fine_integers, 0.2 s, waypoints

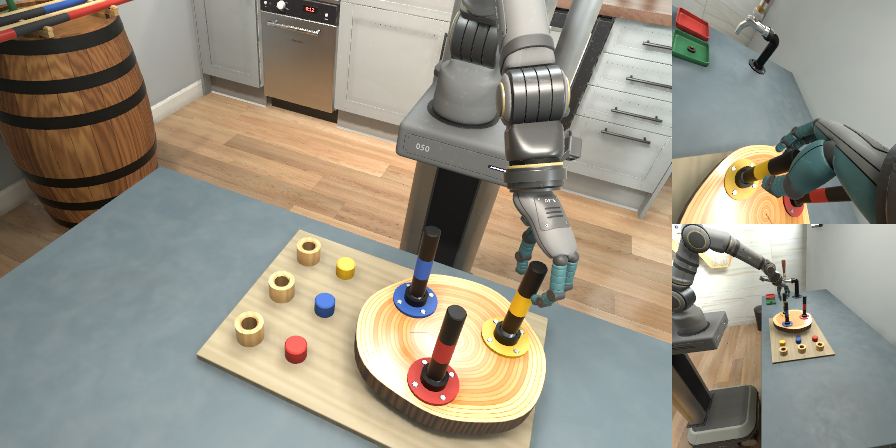R 535 195 170, -1 -3 -100, 77 63 -2, 33, tips 13 16 104, 20 62 105, 6 63 105. Base. Camera 1002 128 577, -71 -30 -64, -43 90 6
53534,19544,17013,13433,28310,-448,3337,1329,1647,10428,2036,6209,10541,553,6278,10549,0,0,0

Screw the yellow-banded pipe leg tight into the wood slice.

53824,19547,17479,4403,31119,-73,3353,1336,1599,10430,2032,6164,10537,550,6285,10545,0,-2,-1
